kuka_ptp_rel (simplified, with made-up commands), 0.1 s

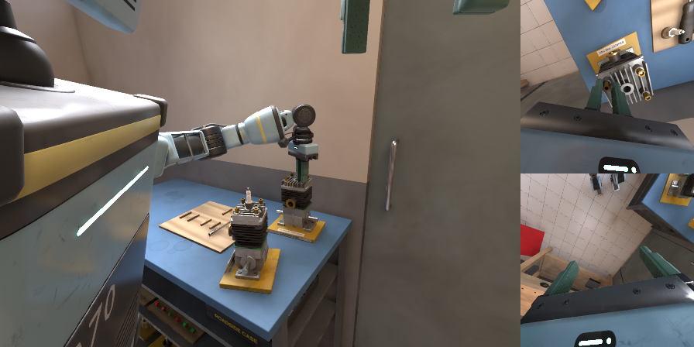R joints 143 19 -77 85 -53 115 -102, 358 -75 534, 0 0 -100, 0 100 0, 110. L joints 84 67 -54 78 78 -105 23, 480 538 215, 0 0 -100, -27 96 0, 17. Torso joints 486. Base. Camera 236 -255 489, 12 95 -30, 99 -14 -4

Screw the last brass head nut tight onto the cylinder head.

R: PTP_REL {A1 -0.06, A2 0.00, A3 -0.03, A4 0.04, A5 -0.01, A6 -0.04, A7 0.01}
L: PTP_REL {A1 -0.03, A2 0.04, A3 -0.08, A4 -0.13, A5 0.14, A6 0.12, A7 11.27}
